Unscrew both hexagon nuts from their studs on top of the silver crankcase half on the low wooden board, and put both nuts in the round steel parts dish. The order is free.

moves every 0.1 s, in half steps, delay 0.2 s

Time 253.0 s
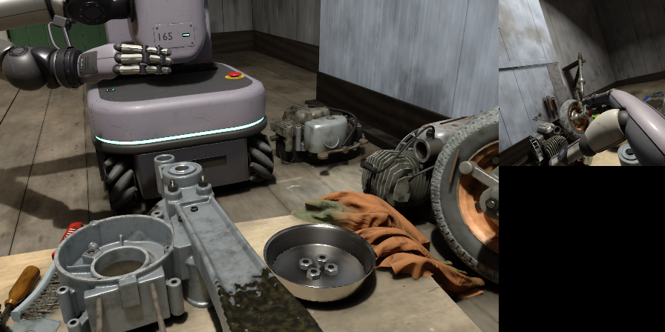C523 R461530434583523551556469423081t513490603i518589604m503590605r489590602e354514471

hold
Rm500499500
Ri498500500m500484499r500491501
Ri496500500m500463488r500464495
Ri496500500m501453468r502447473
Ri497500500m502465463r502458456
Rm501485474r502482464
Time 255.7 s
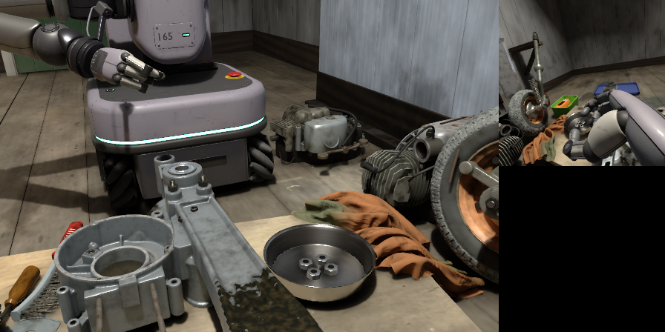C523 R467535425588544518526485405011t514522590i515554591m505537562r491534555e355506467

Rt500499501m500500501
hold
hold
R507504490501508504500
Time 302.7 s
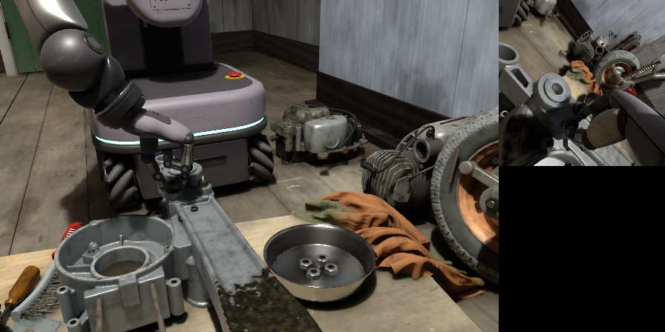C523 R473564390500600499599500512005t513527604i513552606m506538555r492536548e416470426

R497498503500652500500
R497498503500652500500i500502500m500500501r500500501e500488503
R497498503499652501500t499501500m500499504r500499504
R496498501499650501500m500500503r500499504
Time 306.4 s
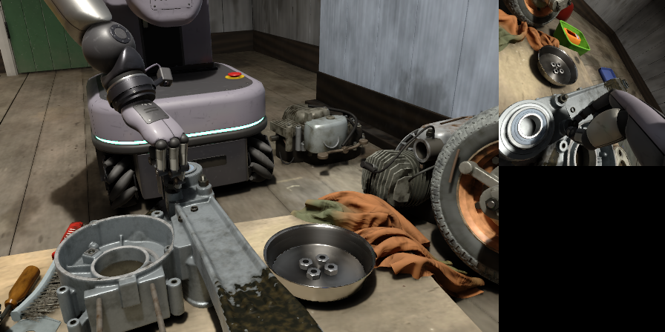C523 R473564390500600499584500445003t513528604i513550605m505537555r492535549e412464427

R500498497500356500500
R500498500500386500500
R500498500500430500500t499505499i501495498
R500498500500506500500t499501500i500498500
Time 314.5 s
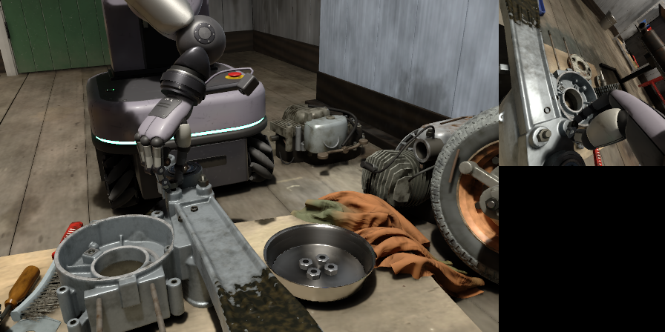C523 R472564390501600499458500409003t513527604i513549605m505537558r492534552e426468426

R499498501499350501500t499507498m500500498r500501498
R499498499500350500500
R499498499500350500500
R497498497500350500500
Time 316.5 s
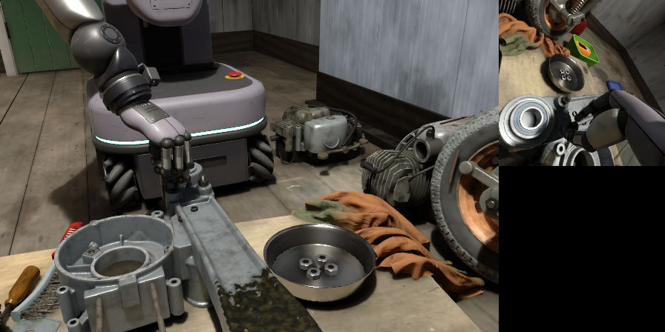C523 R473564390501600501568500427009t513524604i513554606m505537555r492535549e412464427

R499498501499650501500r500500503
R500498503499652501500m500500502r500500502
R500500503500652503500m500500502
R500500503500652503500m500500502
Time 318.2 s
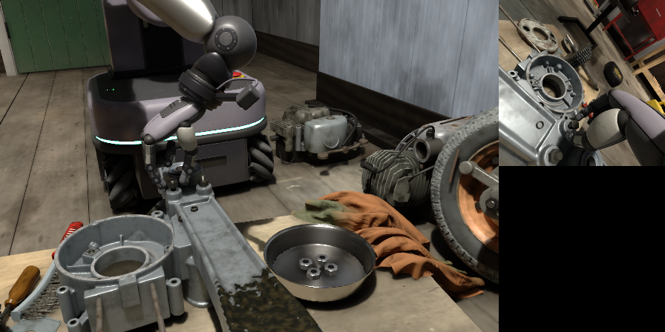C523 R473564390500600500404500473006t512526604i513552606m505537562r492534555e440480427

R499500504500454500500t501506498i501492497m500500498r500500498
R497500503499408501500m500500497
R497498503499372501500t500506498r500500498e439442492
R499498501500356500500m500500497r500500498
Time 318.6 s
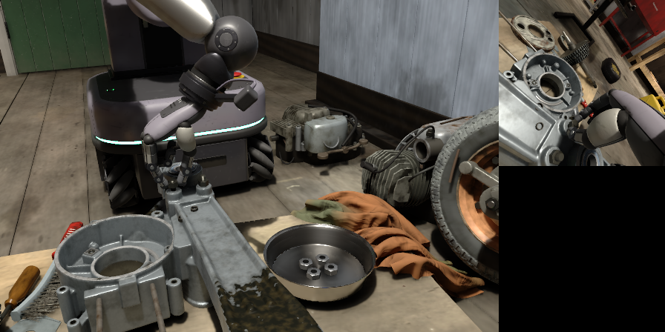C523 R472564390500600500406500467003t513528604i513550605m505537561r492534554e438477427

R499498501501352501500t499507498r500500498
R499496501501350501500m500500497r500500498
R499498501500350500500
R499498501500350500500m500500497r500500498
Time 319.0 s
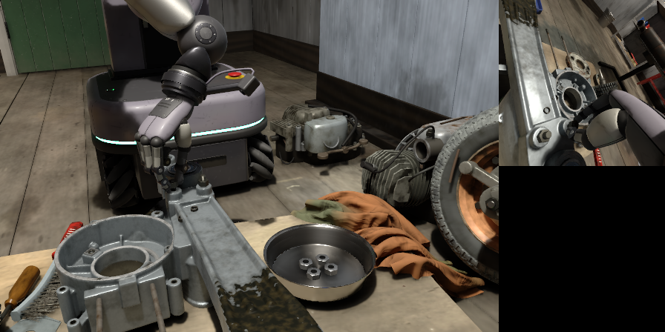C523 R472564390500600500447500415003t513527604i513549605m505537558r492534552e430471426

R497498500500350500500
R499498499499348501500
R499498499499348501500i501493498r500501499
R500498497500348500500
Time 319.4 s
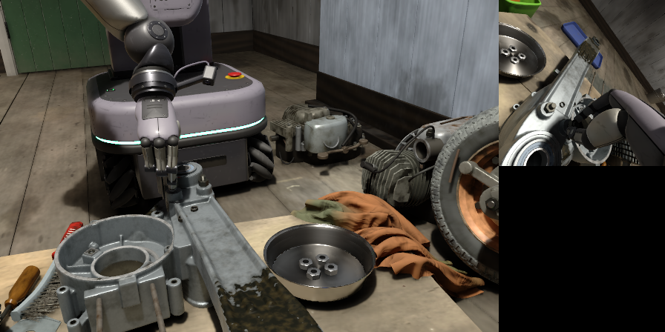C523 R472564390500600500536500407003t513528604i513550605m506537555r492534549e414464427

R497498497500350500500
R499498496500350500500e524530490
R500498497499350501500
R500498497499356501500
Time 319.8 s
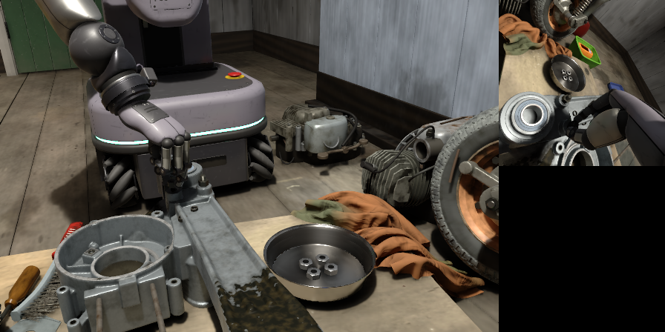C523 R473564390500600500593500464003t513527604i513549605m506537555r492535549e413465427

R500498500500386500500
Rt499505499i501495499
R500498500500506500500t500501500i501498500
R500498500500574500500t500498500i500500499
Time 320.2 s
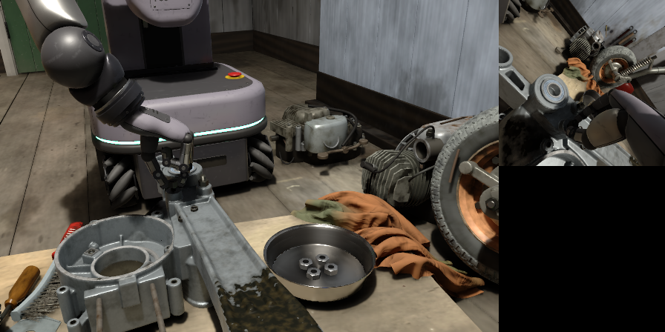C523 R473564390500600500593500536003t513528604i513550606m506537555r492535549e420473425

R499498501500622500500t500497500i500501499
R499498501500644500500t500497500i499502500
R499496501500650500500
R499496501500652500500t500499500e476474510
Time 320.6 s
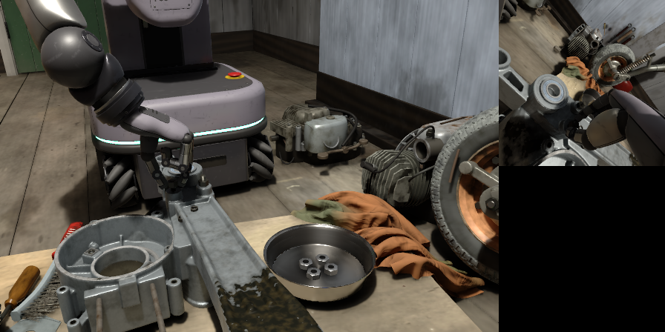C523 R473564390500600500600500502006t513526604i513552605m506537555r492535549e414467427

R497498503500652500500
R494500503500652500500i500501500m500500501r500500501
R494500503500650503500
R496498501499650501500m500500503r500499503
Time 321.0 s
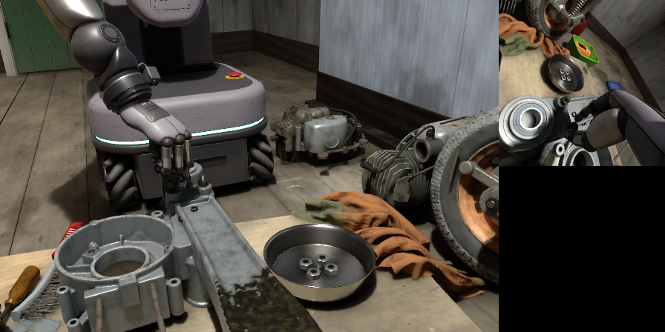C523 R473563390501600500568500427008t513524604i513553606m506537555r492535549e412464427

R499498501499650501500m500501503r500499504
R500498500499652501500m500501503r500499504
R501498501499652501500m500501503r500500503
R501498501500652503500r500500502
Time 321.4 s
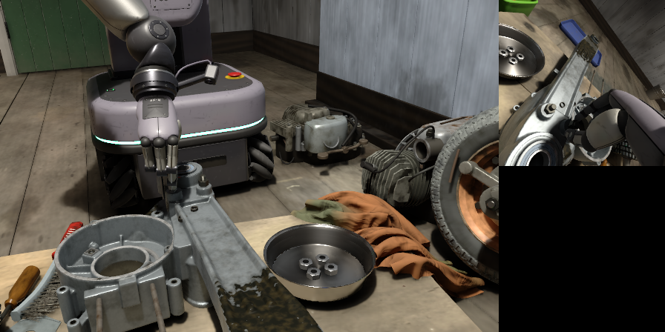C523 R473564390501600500492500400009t513524604i513554606m506538557r492534552e423467426

R500498503501650501500
R500498503501642501500m500500501
R500498506501604501500
R501498504501560501500
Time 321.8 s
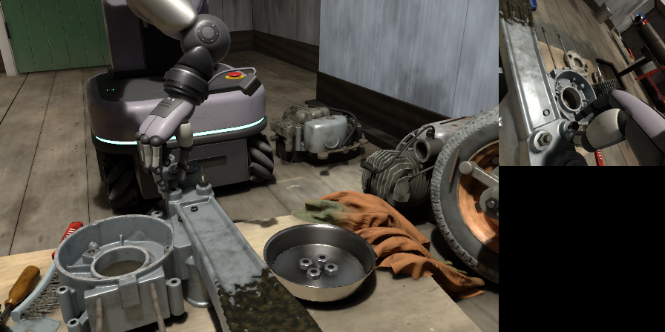C523 R473563390501600500421500439010t513524604i513554606m506538560r492534555e436476427

Rm500499501
hold
hold
Rm500499501
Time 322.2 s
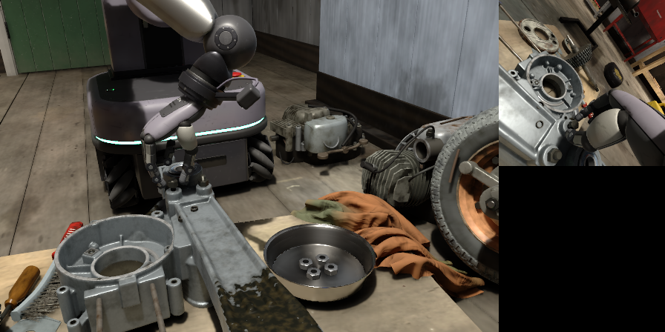C523 R473563390500600500404500471009t513524604i513554606m506538561r492534555e439480427

R500500500499504499500t500504500i501494499r500500501
R500500500499514499500
R500500500500516500500t499504500i500496500
R500498503500510500500t500501499i500498499
R500498503499476501500t501505498i501493498m500500498r500500498
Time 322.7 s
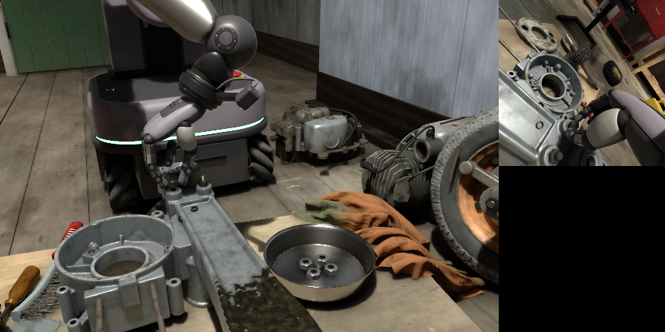C523 R473564390501600500403501475004t513527604i513551605m506536562r492534556e440480427

R499498504499430501500t501506498m500500497
R499498501499388501500i501493498r500500497
R499498501500362500500m500500497
R499498501500352500500t499506499r500500498e422440495
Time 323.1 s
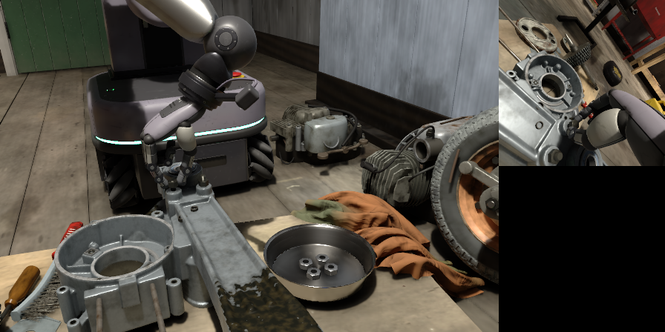C523 R472564390500600499409500459003t514528604i513550605m506537560r492534554e437476427

R499498501500350500500m500500497r500500498
R499498501501350501500r500500498
R499498501501350501500
R499498501500350500500m500500498r500500498
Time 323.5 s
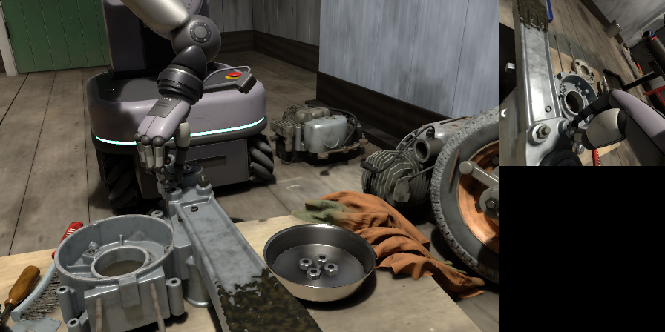C523 R472564390500600499466500406003t514527604i513549605m506537557r492534551e425467426

R499498499500350500500e422486506
R499498499500350500500
R500498497499350501500m500501499r500501499
R500498497497350500500
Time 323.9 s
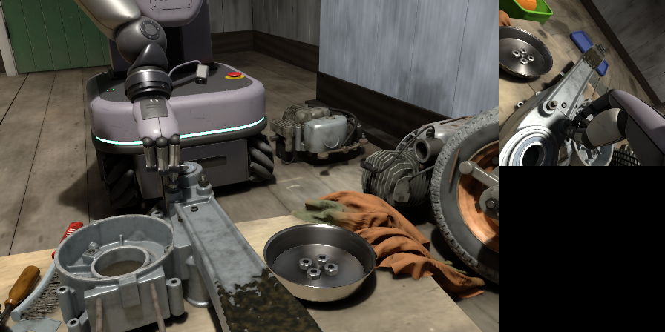C523 R472564390500600500546500411003t514528604i513550605m506537555r492534549e413464427

R500498497499350499500
R500498497500350500500
R500498497501350501500
R500498497500370503500
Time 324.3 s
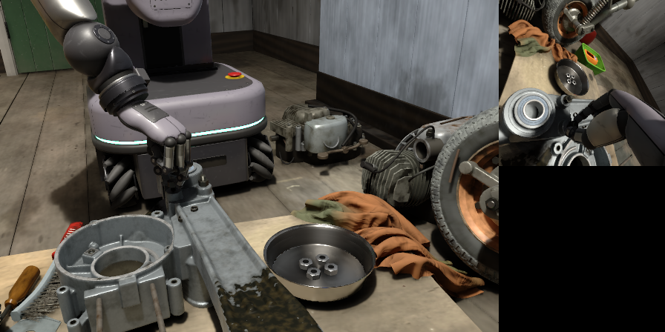C523 R473563390501600499596499474004t514527605i513549605m506538554r492535549e414465427

R500498500501406501500
R500498500500468500500t499503499i500497499
R500498500500542500500t500499500i500499500e483476505
R499498501499602499500t500498500i500501500
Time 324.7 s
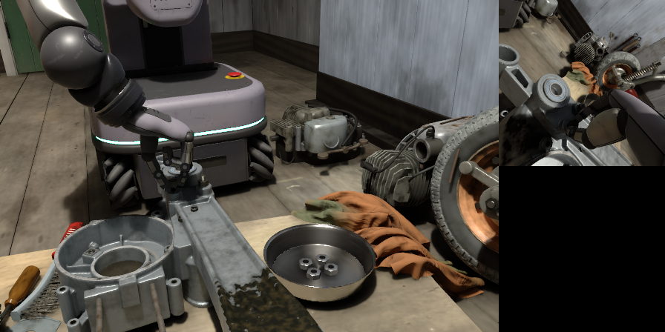C523 R473563390500600500592500540003t514528604i513550605m506538554r492535549e421473425

R499498501500636500500t500496500i500502500
R497498503500648500500
R499498501500652500500i500501500
R499498501500652500500i500501500e479490504
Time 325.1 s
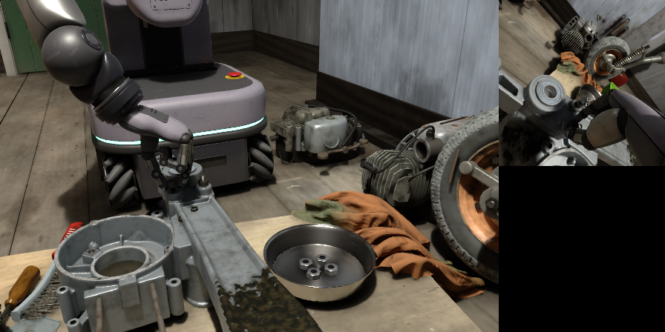C523 R473564390500600500600500491008t513525604i513552606m506538554r492535549e414465427

R496498501500652500500i500502500m500499504r500499503
R494498503500650500500m499500504r500499505
R496498501499650501500t499500500m499501504
R499498501499650501500m500501503r500500504
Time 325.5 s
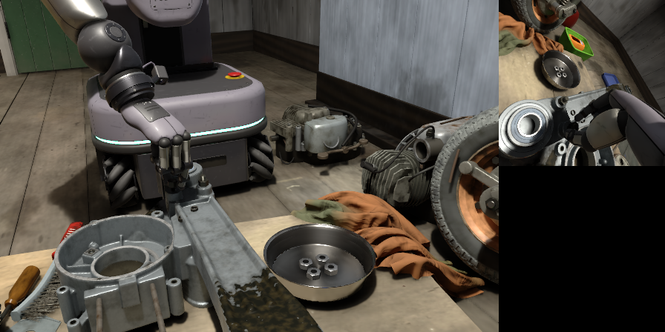C523 R473563390501600501560500420009t514524604i513554606m506537556r492534550e412464427

R499498501499652501500m500500502
R499498501500652503500m500500502
R500498503500652503500
R500498503500650503500
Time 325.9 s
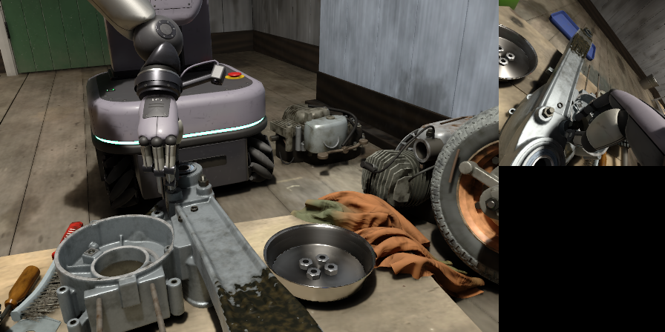C523 R473563390501600500482500402010t513524604i513555606m505538560r492534555e425468426

R501498504500650500500m500500501
R501498504500626500500
R501500504500582500500m500499501
hold
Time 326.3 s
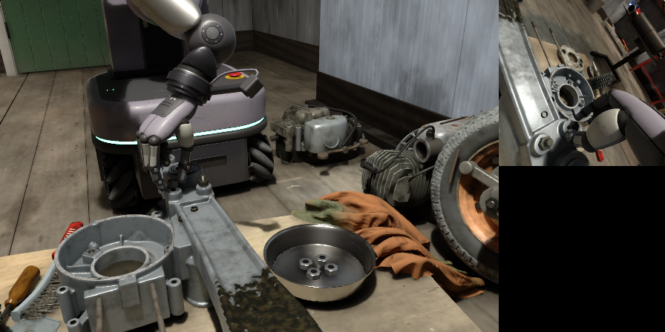C523 R472563390501600499415500447010t513524604i513555606m505538561r492534555e437477427

Rm500499501
hold
hold
R500498500500506500500t500504500i500495500
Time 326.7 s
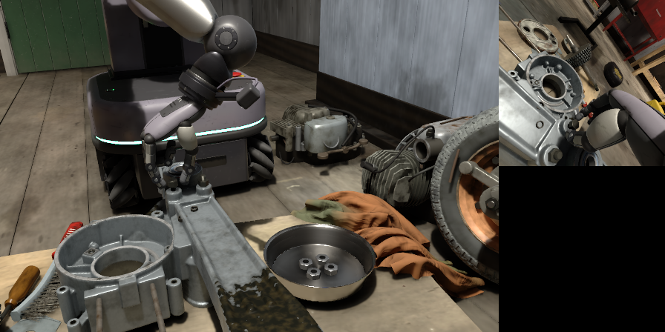C523 R473564390500600499404500471009t513524604i513555606m505537562r492534555e439480427

R500498500500512500500t500505500i500494500
R499498501500510500500
R500498503500494500500t500501500i500497499
R500498503500452500500t500505499i501494498m500500499r500500499
R499498501500408500500t500506498i501492497m500500497r500500497
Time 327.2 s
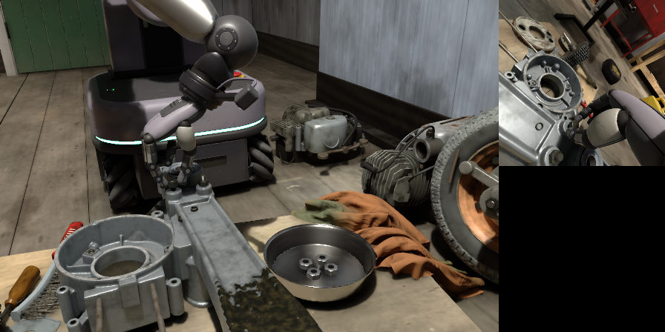C523 R473563390500600500403500475004t513527605i513551606m505536562r492534555e439480427

R499496501500374500500t500507498i501491498
R499496501500358500500m500500497e427442494
R499496501499352501500m500500497r500500498
R499498501499350501500r500500498
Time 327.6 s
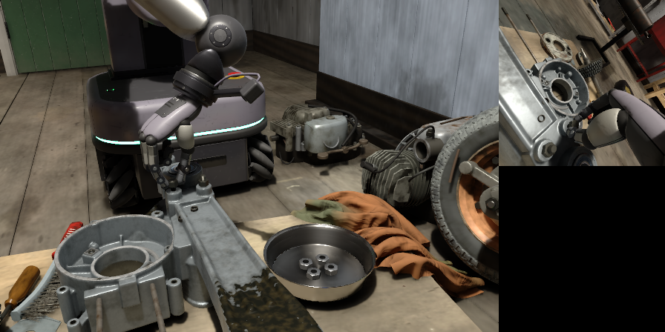C523 R472563390500600499425500434003t513527604i513549606m505537560r492534552e432472426

R499498501499350501500m500500497r500500498
R499498501501352501500e408472506
R499498501501352501500m500500498r500501498
R499498499500352500500
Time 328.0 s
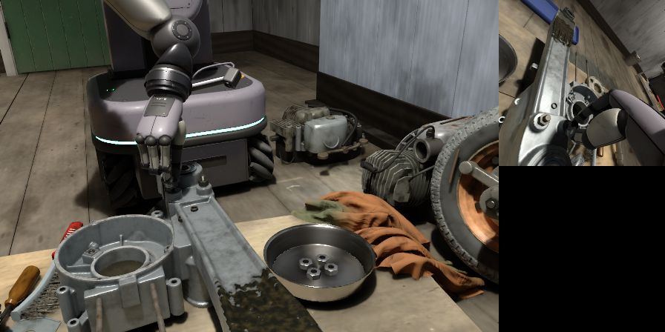C523 R472563390500600499498499400003t513527605i513549606m505537556r492534550e419466427

R499498499500350500500
R499498499500350500500
R500498497500350500500
R500498497500352500500
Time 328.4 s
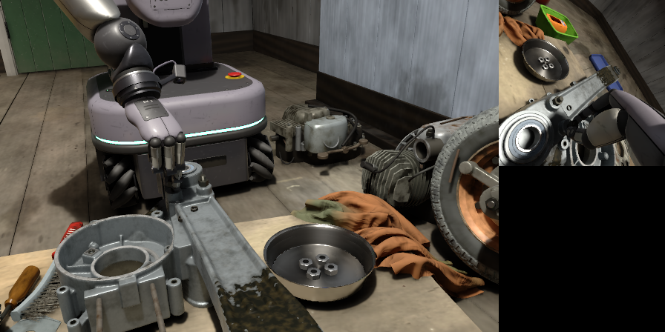C523 R473563390500600500572500430003t513528604i513549606m506537555r492535549e412463428

R500498497500352500500
R500498497499358501500e555558485
R500498500499388501500
R500498500500432500500t499505498i501495498
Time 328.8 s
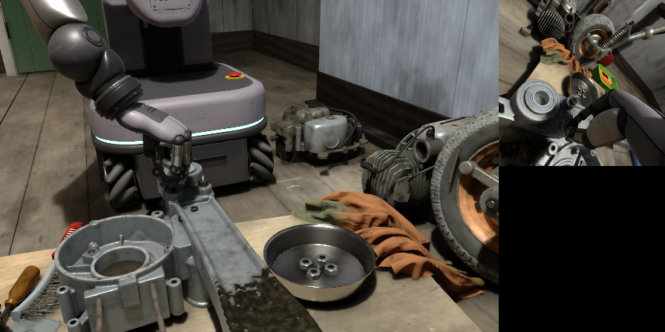C523 R473563390501600500600500505003t514527605i513549606m506537555r492535549e417469426

R499498501500506500500t499501499i500498499
R500498500500574500500t500498500i500499500
R499496501500622500500t500497501i500501500
R499498501500644500500t501496501i500502500
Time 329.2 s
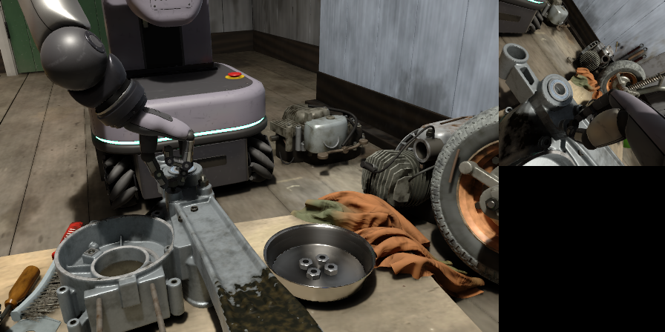C523 R473563390500600500593500536004t513528604i513551606m506537555r492535549e419471425

R499498501501652499500t501495500i500503499
R497498503500652500500t500497500e469480508
R497498503500652500500t499500500i499503500m500500502r500500501
R497498503499650501500m500499503r500499504
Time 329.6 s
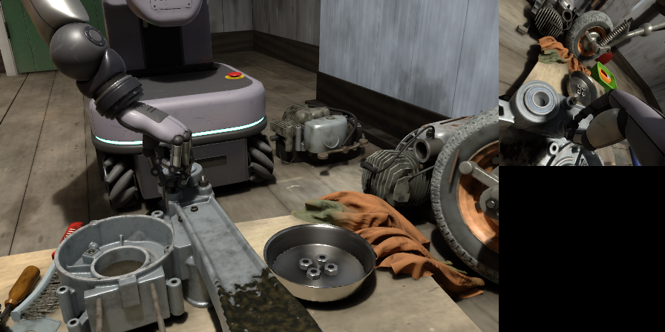C523 R473563390501600500592500461009t514523605i513553606m506537555r492535549e412463428

R496500501500652503500i500501500m500498503r500499505
R497498500499652501500i500499500m500499503r500499505
R499498501499652501500
R499498501499650501500m500500502
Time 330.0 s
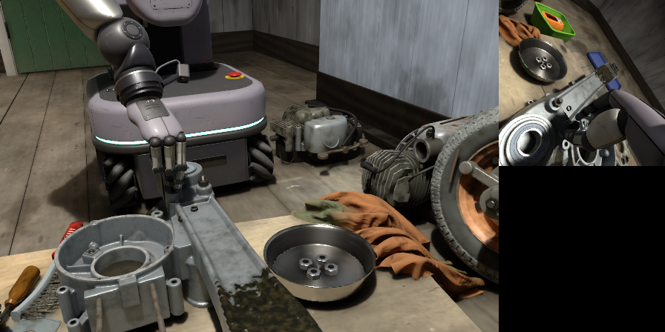C523 R473563390501600501533500406009t513523605i513556606m506535558r492534553e416466427

R500498503499650501500m500500502
R500498503499650501500
R500498503500652500500m500501501
R500498503501644501500
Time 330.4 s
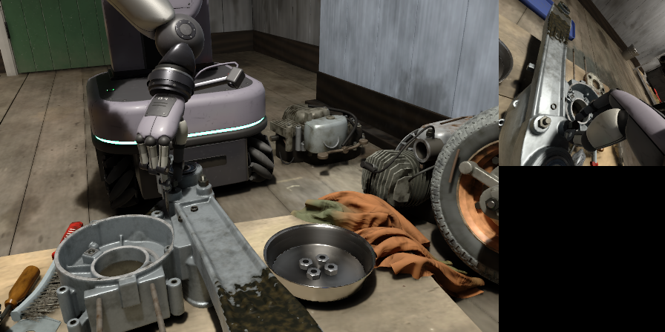C523 R472563390501600500452500412009t513524605i512555606m506535560r492534555e430471426

R500498503501604501500m500501501
R501498504501558501500
hold
hold
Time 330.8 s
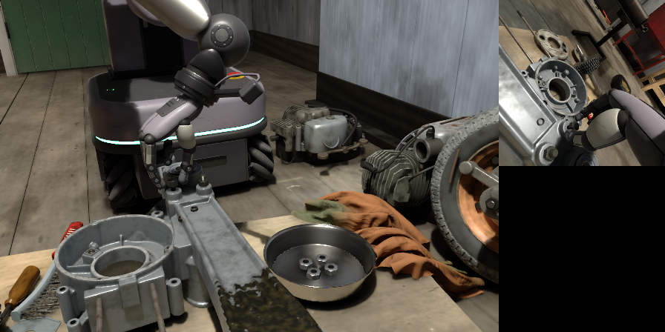C523 R473563390500600500406500466009t513524605i512555606m506536561r492534555e439479427

hold
hold
R500498500500506500500t500506500i501494500
R500500500500512500500
R499500501500510500500t500502499i501496499
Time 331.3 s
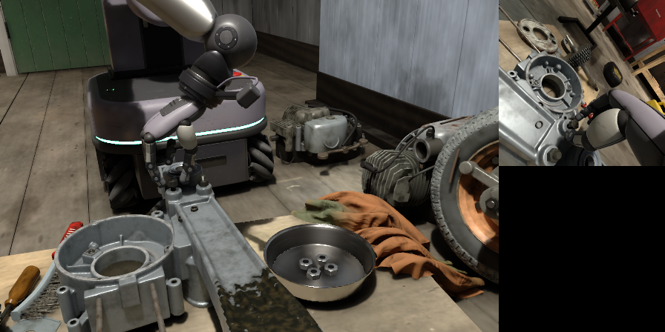C523 R473563390500600500404500471009t513524605i512555606m506536562r492534555e439480427

R500500503500496500500t500506498i501493498m500500499
R499498501500452500500t500508497i501491497m500500497r500500498
R499498501500408500500e453458492
R499498501500372500500m500500497r500500497
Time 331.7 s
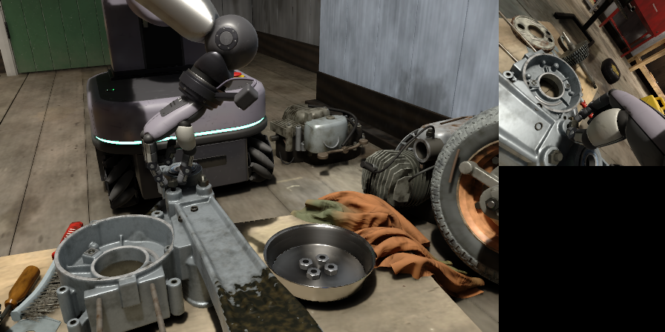C523 R472563390500600500403500475003t513527604i513550606m506536562r492534555e439480427

R499498501500358500500t500507498m500500497
R499498501500352500500i501493498r500500498
R499498501500352500500m500500497r500500498
R499498501500352500500
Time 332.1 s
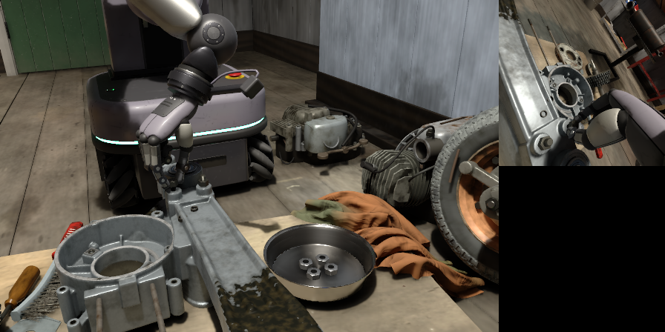C523 R472563390500600500440500420003t513527604i513549605m506536557r492534552e428471426

R499498501500352500500
R499498501500350500500t500508498m500501499r499501498
R499498499500350500500
R499498499500350500500
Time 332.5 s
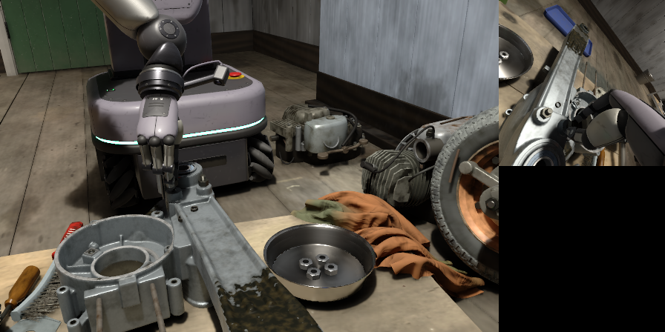C523 R472563390500600500518500402003t513528604i513549606m506536555r492534550e415465427

R500498497500352500500
R500498497499352499500
R500498497500352500500e535526490
R500498497499352501500
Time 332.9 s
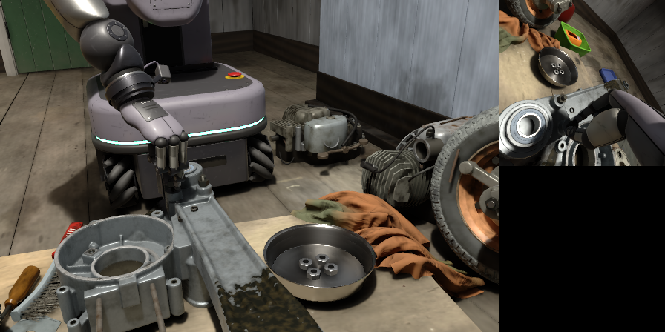C523 R473563390500600500584500446003t514528604i513549606m506537554r491535548e413463428

R501498499499356501500
R500498500500388500500
R500498500500432500500t499505498i501494498r500501500
R499498501500506500500t499501499i500498499
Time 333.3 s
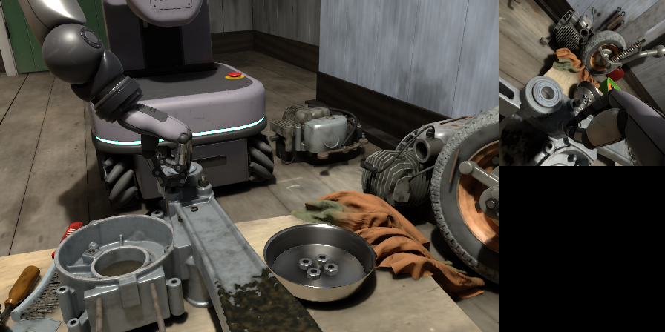C523 R473563390500600499597500524003t514528604i513550606m506537554r491535548e420471425

R499498501500574500500t500499500i500500499r500499500
R499498501500622500500t500497501i500501500r500499500
R499496501501644499500t501496500i500502500
R499496501501650499500i500503500
